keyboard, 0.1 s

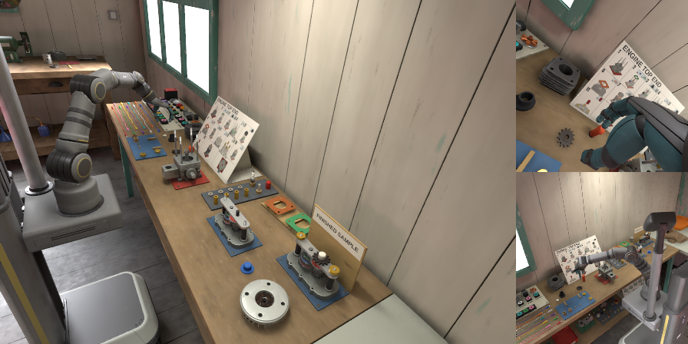R -410 544 1357, 0 100 1, 95 -1 30, 44, tips 12 11 105, 20 67 105, 5 68 105. Base. Camera 726, 4 51 86, 100 -8 0

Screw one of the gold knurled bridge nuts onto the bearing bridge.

> a7 f24 s4
